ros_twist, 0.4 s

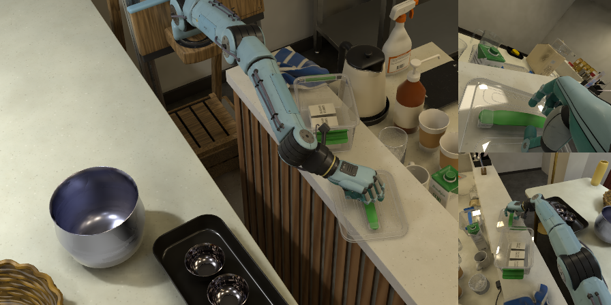R 1108 -3 30, 27 26 -93, 67 64 37, 24, tips 16 17 107, 21 68 125, 6 43 75, -10 40 66, -21 39 60. Camera 2007 -750 1425, -63 27 -73, 46 89 -7

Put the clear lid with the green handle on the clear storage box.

twist: {linear: {x: 0.010, y: 0.007, z: -0.009}, angular: {x: -0.03, y: -0.07, z: 0.17}}
gripper: {position: 0.024}
thumb: {thumb_x: 0.000, thumb_y: 0.000, thumb_z: 0.000}
index: {index_x: 0.000, index_y: 0.000, index_z: 0.000}
middle: {middle_x: 0.000, middle_y: 0.000, middle_z: 0.000}
ring: {ring_x: 0.000, ring_y: 0.000, ring_z: 0.000}
little: {little_x: 0.000, little_y: 0.000, little_z: 0.000}
